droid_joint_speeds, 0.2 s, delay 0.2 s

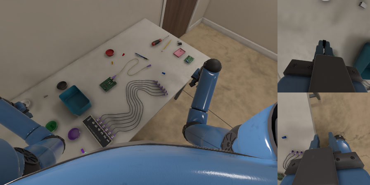R joints 25 12 104 0 -104 23, 494 -413 98, 18 -9 -98, -74 -67 -8, 30. L joints 52 20 90 1 -104 -16, 387 599 82, 8 6 -100, 58 -81 -1, 9. Torso joints 695. Base. Head -6 62. Camera 94 -7 802, 47 -5 -88, -10 -99 0

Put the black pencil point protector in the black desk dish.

[0.00, 0.00, 0.01, 0.00, 0.00, 0.00, 0.68, -0.45, 0.21, -0.34, -0.05, 0.17, 0.45, 1.00, 0.000, 0.000, 0.000, 0.00, 0.00, 0.00]
